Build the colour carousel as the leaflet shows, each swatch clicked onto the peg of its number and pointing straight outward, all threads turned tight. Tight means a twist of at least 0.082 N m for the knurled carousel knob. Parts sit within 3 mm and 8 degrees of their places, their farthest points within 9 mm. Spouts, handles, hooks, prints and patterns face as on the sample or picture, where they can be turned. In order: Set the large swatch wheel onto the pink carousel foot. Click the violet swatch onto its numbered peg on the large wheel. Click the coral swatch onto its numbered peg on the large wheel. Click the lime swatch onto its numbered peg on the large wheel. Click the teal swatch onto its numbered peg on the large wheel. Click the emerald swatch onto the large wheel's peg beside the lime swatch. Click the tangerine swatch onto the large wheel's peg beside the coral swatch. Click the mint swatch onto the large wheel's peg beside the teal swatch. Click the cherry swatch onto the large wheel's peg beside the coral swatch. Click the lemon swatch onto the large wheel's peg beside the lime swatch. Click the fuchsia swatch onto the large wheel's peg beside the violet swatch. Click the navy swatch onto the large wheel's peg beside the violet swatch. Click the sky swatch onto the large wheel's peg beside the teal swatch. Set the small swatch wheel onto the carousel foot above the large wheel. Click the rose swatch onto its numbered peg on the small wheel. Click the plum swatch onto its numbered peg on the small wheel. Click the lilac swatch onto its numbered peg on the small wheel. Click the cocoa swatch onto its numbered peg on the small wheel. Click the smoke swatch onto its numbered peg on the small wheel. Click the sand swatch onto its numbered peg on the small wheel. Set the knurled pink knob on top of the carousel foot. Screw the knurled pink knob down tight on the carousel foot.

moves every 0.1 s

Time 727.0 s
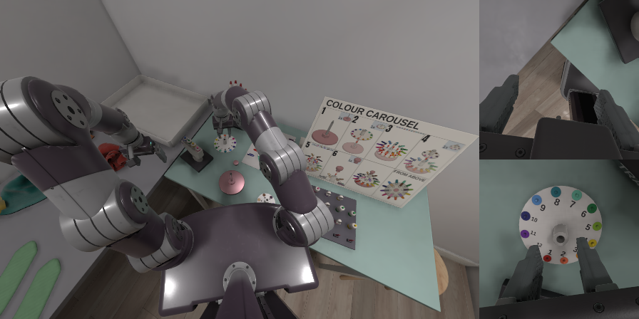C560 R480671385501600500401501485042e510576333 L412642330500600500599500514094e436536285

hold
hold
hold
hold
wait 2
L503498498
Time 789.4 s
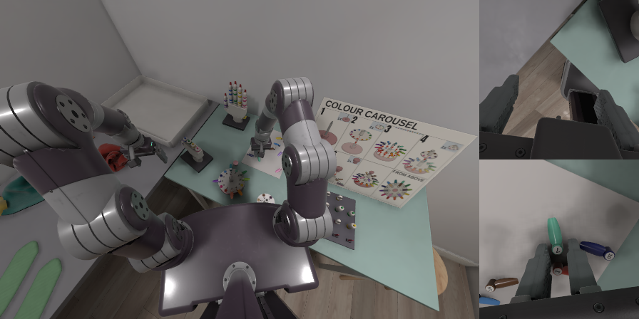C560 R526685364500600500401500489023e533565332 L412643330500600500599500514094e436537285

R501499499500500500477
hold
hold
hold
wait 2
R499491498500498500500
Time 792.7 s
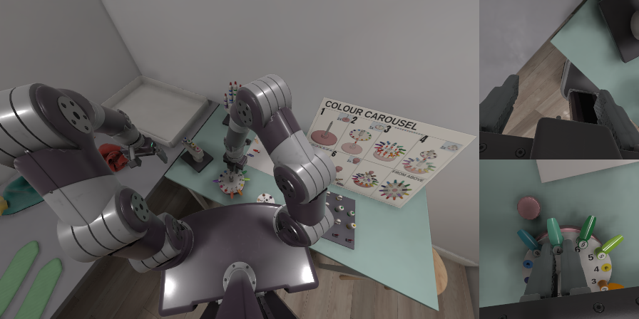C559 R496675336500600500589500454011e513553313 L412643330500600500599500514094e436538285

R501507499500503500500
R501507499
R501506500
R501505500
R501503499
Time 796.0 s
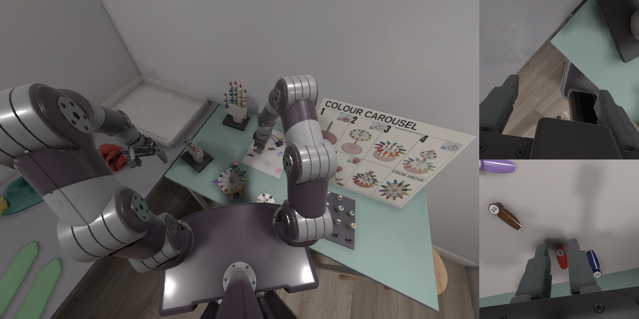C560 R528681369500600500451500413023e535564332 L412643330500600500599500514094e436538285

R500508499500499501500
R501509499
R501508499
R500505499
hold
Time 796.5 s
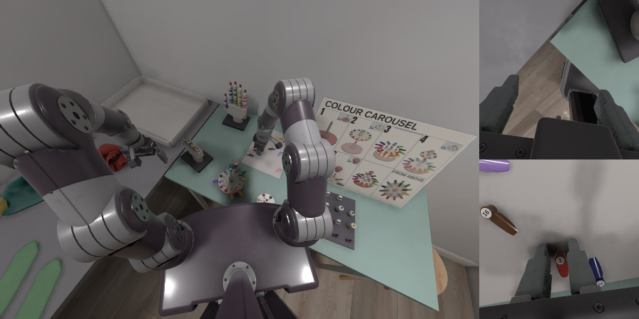C560 R528686369499600500452500412023e535567334 L412643330500600500599500514094e436538285

hold
R501499499500500500477
hold
hold
hold
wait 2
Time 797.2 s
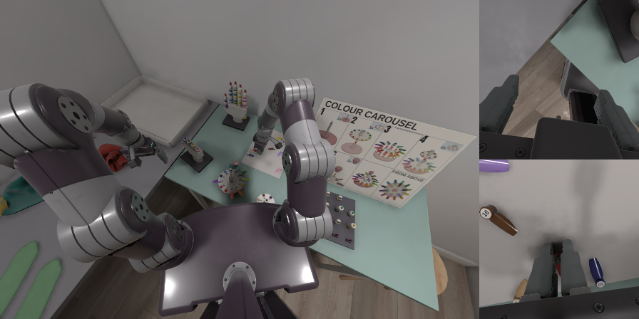C560 R529686369500600500452500412011e535567334 L412643330500600500599500514094e436538285

R500489499
R500478498500499500500
R498469492500495500500
R496468482500490500500
R491476467500481500500
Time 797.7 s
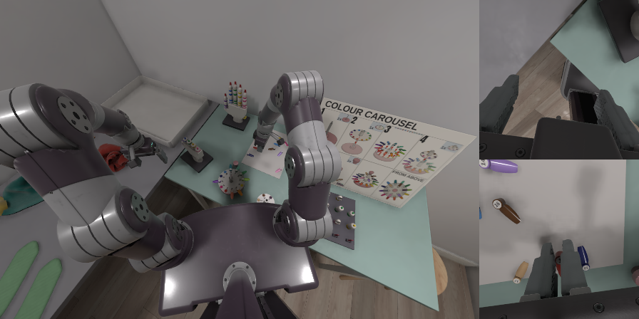C560 R528676367500600501457500410011e535557327 L412643329500600500599500514094e436538285

R486489452499471499500
R481495444499465499500
R479496443499464500500
R476495443499464501500
R473494444499464501500
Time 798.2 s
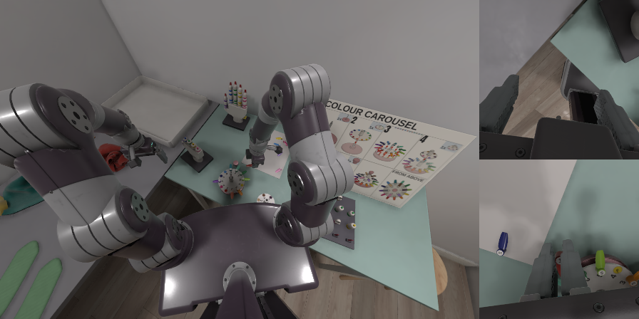C559 R519670341500600501512501401011e528547313 L412643330500600500599500514094e436538285

R469493447499463500500
R464493450499463500500
R456492459499464501500
R452493469499465501500
R455504483499469501500
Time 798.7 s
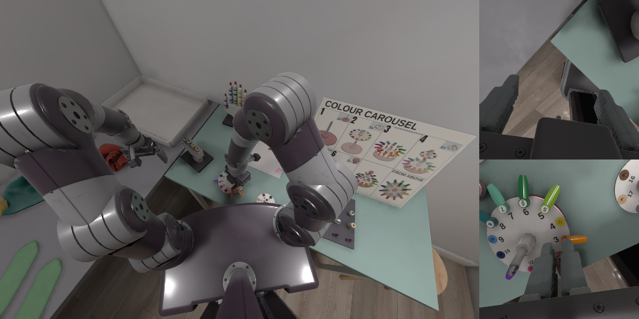C559 R497666315501600501576500435011e515543297 L412643330500600500599500514094e436538285

R462516494499476501500
R477521500499486501500
R491519500e482514511 Le500501500
R498510500
hold
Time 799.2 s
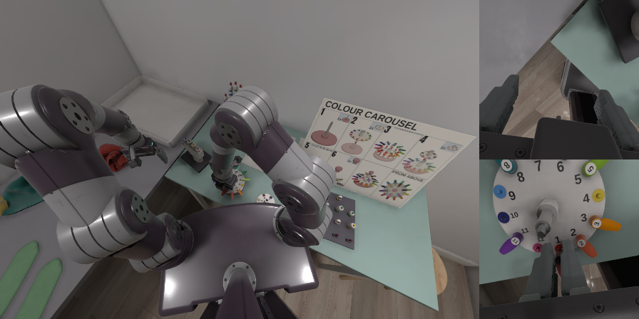C560 R486675313500600500589500455011e505550300 L412644330500600500599500514094e436538285

R501500499
hold
hold
hold
R502503499500497500500e502504499 Le502504497
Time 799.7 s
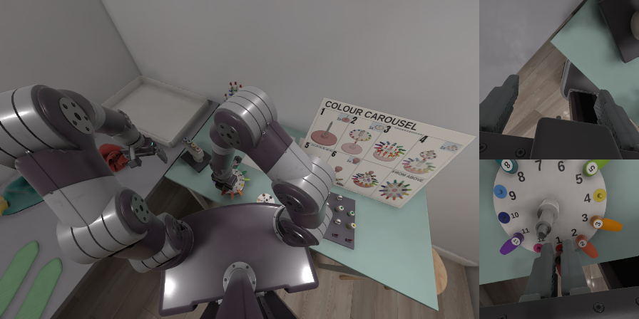C559 R486675313500600500589500455011e504550300 L412643330500600500599500514094e436538285

R502506499500496500500
R501506499
R501506499500499500500
R501506499
R501505500
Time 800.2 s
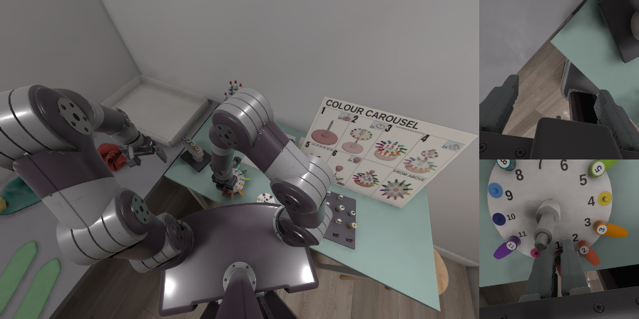C559 R486677313500600500591500458011e503552301 L412642330500600500599500514094e436538284

R501504499
R501503499
hold
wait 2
R501501499
R501499499500500501510
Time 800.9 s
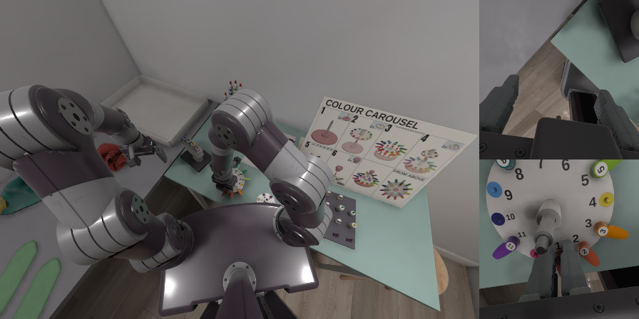C559 R486677314500600500591500458011e503553302 L412642330500600500599500514094e436538284

R501499499500500501508
hold
R501499499
R501497499
R501492499
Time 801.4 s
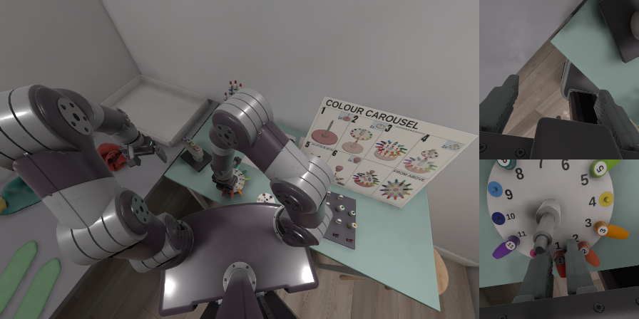C559 R486677313500600500591500458019e503552301 L412642330500600500599500514094e436538284

R501483499
R502466499
R502452499500500500504
R504445500500501500500
R508447504500503499500
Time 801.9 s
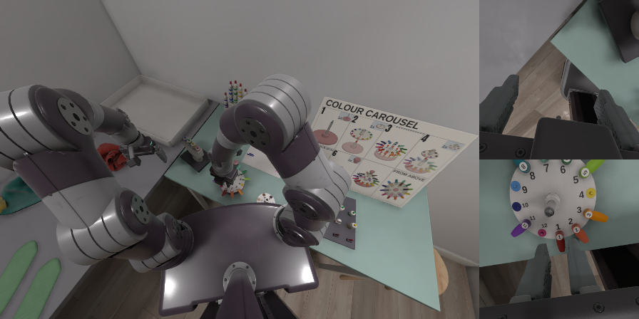C559 R487658314499600500591501458023e516539292 L412642330500600500599500514094e436538284

R519461517499509499500
R530477530499515500500
R538497540500520500500
R541512544500522499500
R543520546500523499500
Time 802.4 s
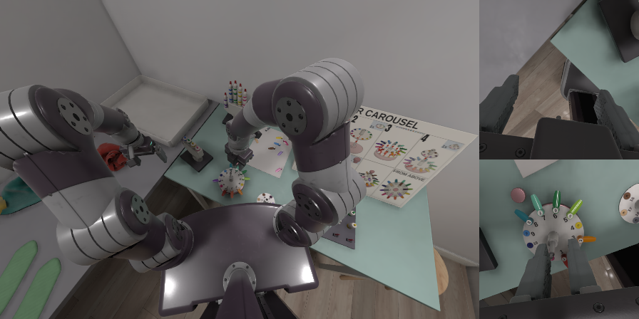C559 R502649330499600499575500434023e527536296 L412642330500600500599500514094e436538284

R543520546501523499500
R544520545501523499500
R543520544501522499500
R544521545501523499500
R544521545501523499500
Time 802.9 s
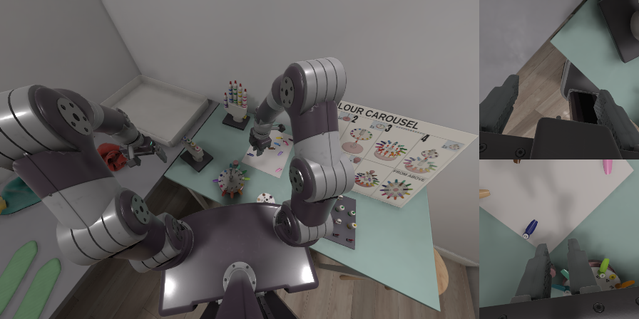C559 R524660355499600499541500409023e534546316 L412642330500600500599500514094e436538284

R544520545501522499500
R544520545501523499500
R543520545501523499500
R544520545501523499500
R542520544501522499500
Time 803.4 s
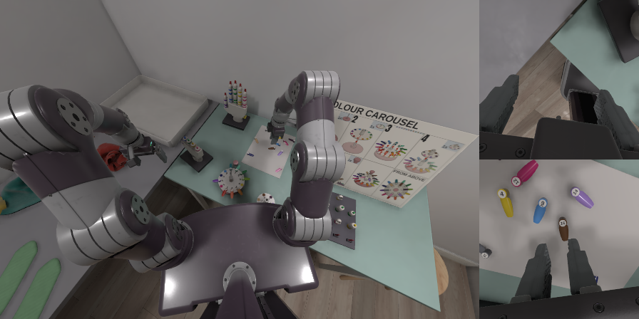C560 R546672380499600499501499400023e547562333 L412642330500600500599500514094e436538284

R540520541501521499500
R530518531501516499500
R519515519502510499500
R509508508502505499500
hold
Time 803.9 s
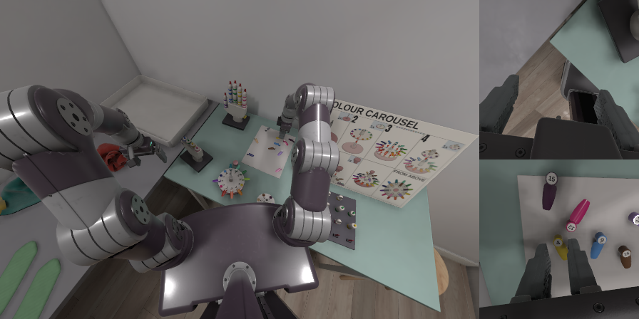C560 R559680393499600499476499403023e554576341 L412642329500600500599500514094e436538283

hold
hold
hold
hold
R500500499
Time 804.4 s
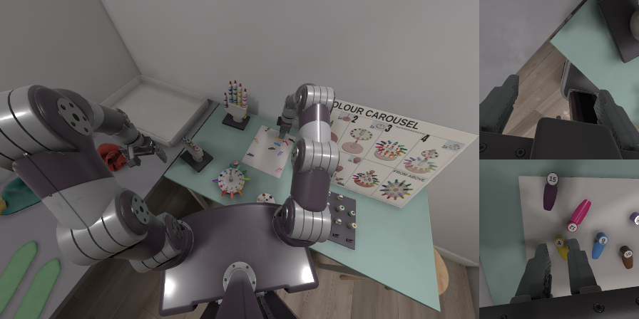C560 R560680394500600500476500403023e554576341 L412642329500600500599500514094e436538284

R499500499
hold
hold
hold
R500502499
R500506498
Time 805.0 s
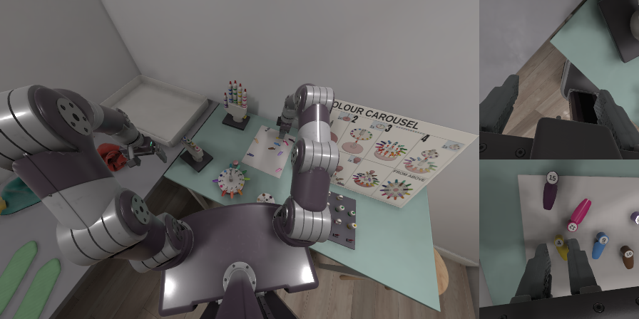C560 R559681394500600500476500403023e554577341 L412642330500600500599500514094e436538284

R500507498
R500506499
R500503499
hold
hold
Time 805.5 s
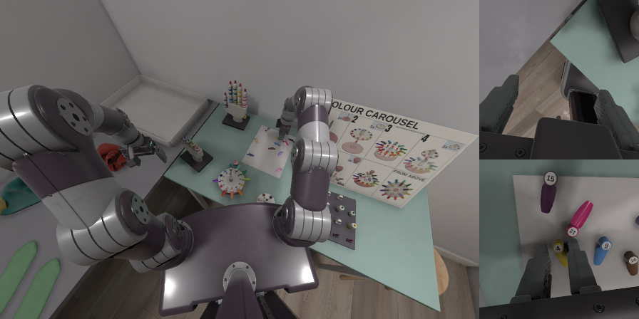C560 R559684393500600500476500403023e554579342 L412642329500600500599500514094e436538284

R500499499500500500477
hold
hold
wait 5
R500498499
hold
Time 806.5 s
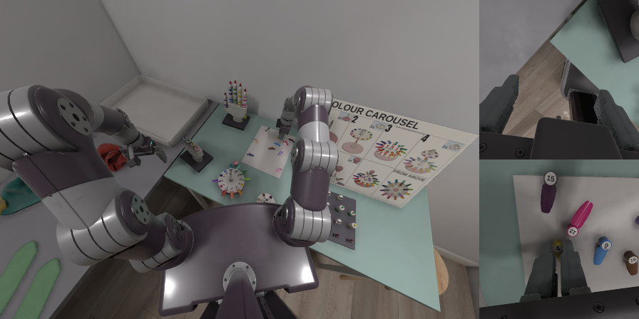C560 R559684394500600500476500403011e554579342 L412642329500600500599500514094e436538284

hold
hold
R498490498500503500500
R493482496500508500500
R482483489500522500500
R471489480499536500500
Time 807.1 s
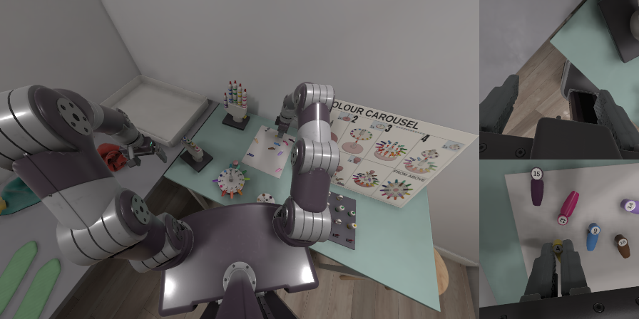C560 R556679392500600501461500408011e551573339 L412642329500600500599500514094e436538284

R466492473499545500500
R465493468499549500500
R468494464500551501500
R470494462500551501500
R471495461499551501500
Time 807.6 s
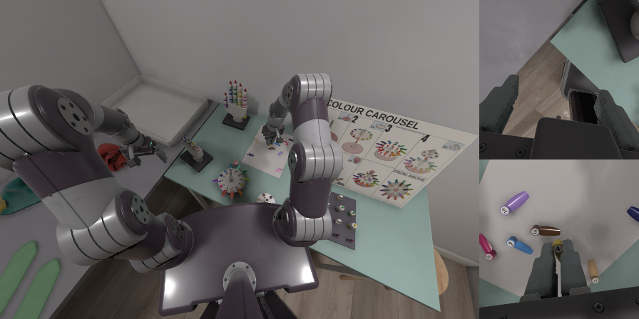C560 R539675375500600501404501474011e542561331 L412642330500600500599500514094e436538284

R472495460499551501500
R473496459499550501500
R474496459499550501500
R475496459499551501500
R476497457499551501500
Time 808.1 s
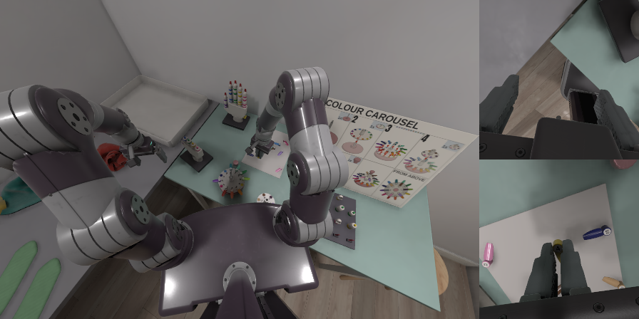C560 R524673353500600501423500564011e532553321 L412642330500600500599500514094e436538284

R476497458499550501500
R476497458499550500500
R477497457499551500500
R478497457500551501500e482490481 Le500501500
R478497457500550501500
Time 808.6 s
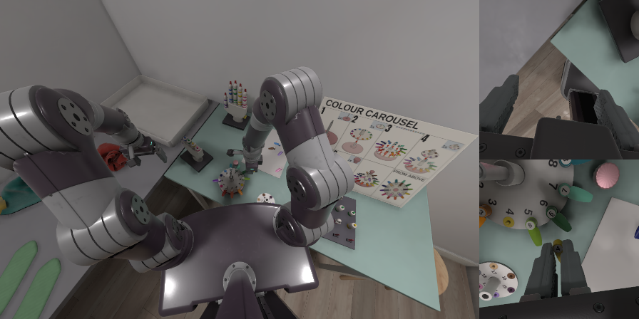C559 R512671331500600501507499600011e523547310 L412642330500600500599500514094e436538284

R479499460499546501500
R485503470499534501500
R491504483499521501500
R497503492499510500500
R500501497500503500500
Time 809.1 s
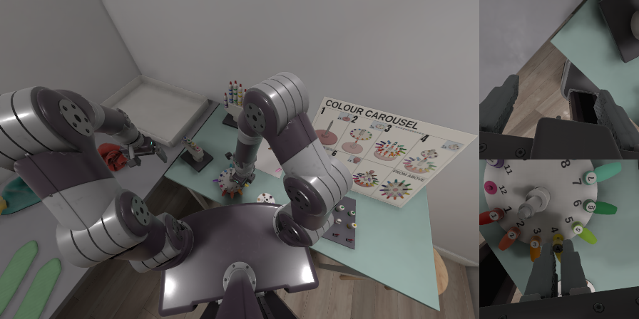C559 R505672318500600500558500582011e517547305 L412642330500600500599500514094e436538284

hold
hold
R501503499500499500500
R501506499500498500500
R501507499
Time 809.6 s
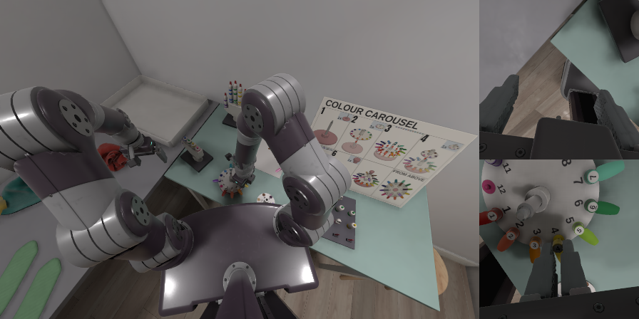C559 R505673318500600500557500582011e516548306 L412642330500600500599500514094e436538284

R501507499
R500506499
R500505499
R501504499
R501503500
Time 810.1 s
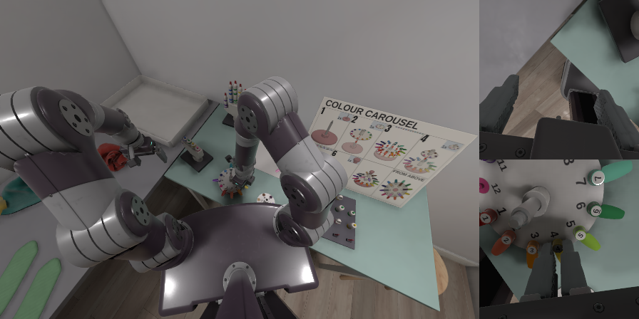C559 R505677317500600500556500583011e514550308 L412642330500600500599500514094e436538284

hold
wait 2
R501500500
R501499500500500500510
R501498499500500500508
hold
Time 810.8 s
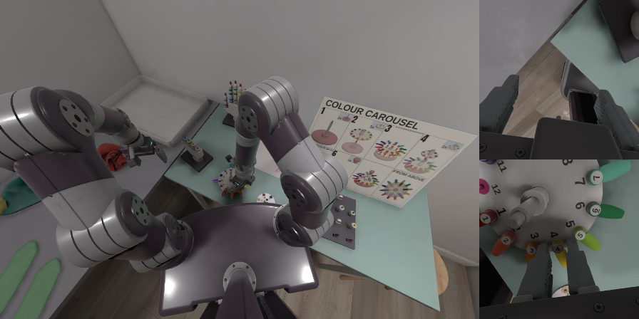C559 R506677317500600500556500583020e514550307 L412642330500600500599500514094e436538284

R500499499
R501499500
R503494503
R505489509500501500500
R513492523500504500500
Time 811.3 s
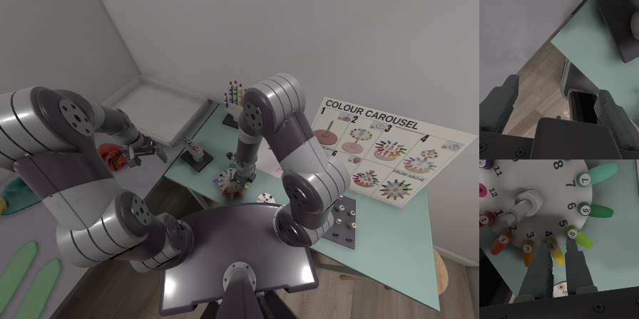C559 R507674321500600500557500582019e517548307 L412642330500600500599500514094e436538284

R521498539500506500504
R527502547500507500500
R530503551500507500500
R533503551501507500500
R535502548501507499500
